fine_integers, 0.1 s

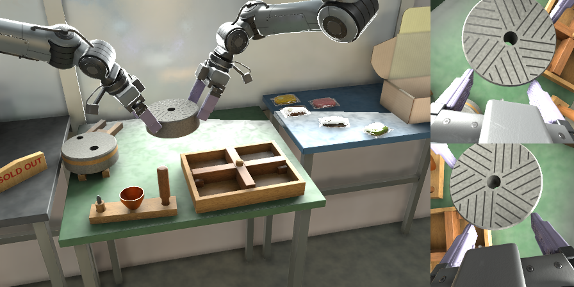R 267 -155 867, -5 49 -87, 100 7 -1, 94. L 238 -12 866, 16 -46 -87, -95 -32 -1, 94. Base. Camera -728 40 1346, 84 -20 -51, -25 -97 -2
26698,-15545,86656,-18547,-19812,-4755,9400,23826,-1156,86601,22620,-16340,5903,9400,0,0,0

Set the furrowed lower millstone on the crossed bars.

23072,-16756,87204,-17569,-19837,-5251,9400,20808,-6459,88059,22378,-15486,6577,9400,7,2,0
